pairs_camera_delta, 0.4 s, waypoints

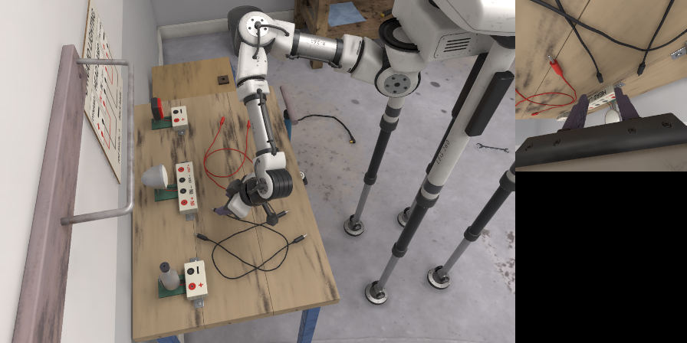R -86 85 1111, -56 25 79, -44 72 -54, 47. Camera 992, -2 -61 -79

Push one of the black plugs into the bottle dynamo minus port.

position x=-14 y=+20 z=+34 rotation rx=+0.0 ry=-0.1 rz=+0.0 grip=-22
